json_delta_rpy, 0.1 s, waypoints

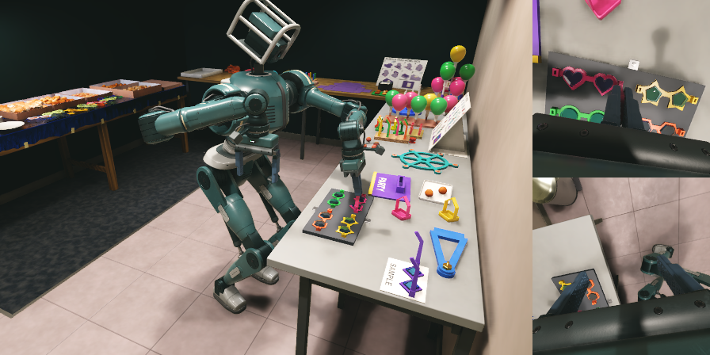R 356 -386 920, 0 0 -100, -97 -24 0, 100. L 528 -71 800, 24 6 -97, 24 -97 0, 5. Base. Camera 976 -1097 1349, -58 70 -42, 77 64 1

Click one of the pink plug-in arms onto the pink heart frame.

{"right": {"position": {"x": 0.0, "y": 0.0, "z": 0.9}, "rotation": {"roll": -0.1, "pitch": -0.1, "yaw": 0.5}}, "left": {"position": {"x": 0.4, "y": 0.0, "z": -10.1}, "rotation": {"roll": 0.4, "pitch": 0.1, "yaw": 0.0}, "grip": 0.00}, "base": {"forward": 0.2, "left": -0.4, "turn_left": 0.0}}
